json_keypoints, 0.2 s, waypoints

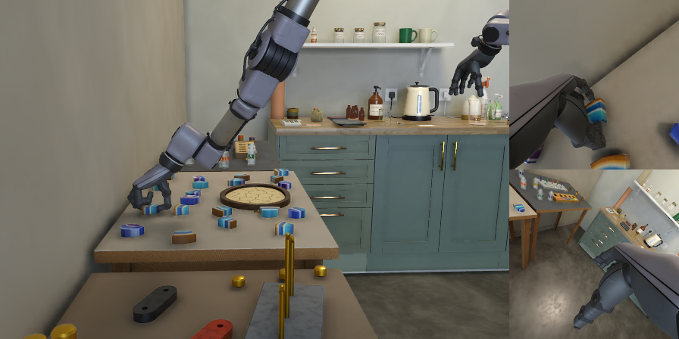R 344 -358 303, 0 0 -100, 100 0 0, 96, tips 15 -12 123, 26 105 124, 5 106 125, -16 106 122, -40 102 103. L 341 627 4, 0 0 -100, -28 -96 0, 21, tips 16 -21 108, 23 -72 109, 5 -44 73, -11 -40 65, -27 -38 58. Base. Camera -933 742 375, 93 -30 -20, -30 -95 0
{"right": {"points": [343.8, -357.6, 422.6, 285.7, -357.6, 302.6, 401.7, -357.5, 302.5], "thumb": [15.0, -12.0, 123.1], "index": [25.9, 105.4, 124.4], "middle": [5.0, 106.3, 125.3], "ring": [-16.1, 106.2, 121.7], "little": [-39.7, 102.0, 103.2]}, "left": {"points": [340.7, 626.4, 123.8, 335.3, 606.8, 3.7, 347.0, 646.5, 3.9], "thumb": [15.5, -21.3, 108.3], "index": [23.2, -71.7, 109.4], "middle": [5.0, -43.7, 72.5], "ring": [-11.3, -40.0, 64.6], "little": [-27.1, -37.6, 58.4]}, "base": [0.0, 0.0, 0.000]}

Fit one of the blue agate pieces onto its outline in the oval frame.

{"right": {"points": [343.8, -357.5, 422.7, 285.8, -357.6, 302.7, 401.8, -357.5, 302.7]}, "left": {"points": [341.0, 627.4, 125.8, 337.8, 615.3, 5.8, 345.1, 640.0, 5.9], "thumb": [16.5, -28.4, 106.3], "index": [23.2, -63.7, 106.4], "middle": [5.0, -43.7, 69.5], "ring": [-11.3, -40.0, 61.6], "little": [-27.0, -37.6, 56.4]}, "base": [0.1, 0.0, 0.000]}
